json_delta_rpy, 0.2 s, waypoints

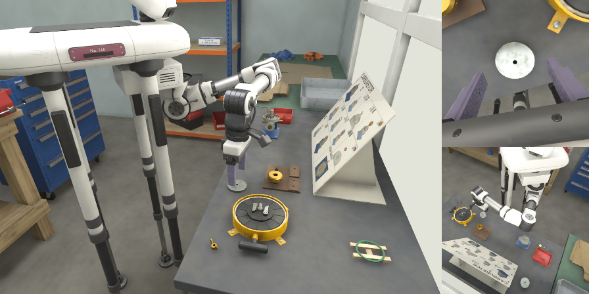R 271 -412 51, -1 0 -100, -76 -65 1, 78. Base. Camera -81 -1014 526, 39 78 -48, 89 -46 -3

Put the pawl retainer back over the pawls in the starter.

{"arm": {"position": {"x": 0.0, "y": 0.0, "z": -6.0}, "grip": 0.67}, "base": {"forward": -0.1, "left": 0.0, "turn_left": 0.0}}
